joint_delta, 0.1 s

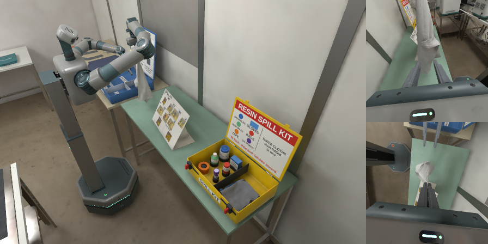R joints 119 26 -87 104 -64 98 -9, 519 -77 1367, 5 0 -100, 100 -2 5, 2. L joints 83 59 -91 119 -54 37 -52, 522 91 1179, 1 -86 -50, -100 -1 0, 44. Torso joints 855. Base. Camera -177 -1665 2094, 43 65 -63, 81 -58 -4

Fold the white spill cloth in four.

R500500500500500500500498 L470517527488541511446500 B500500500
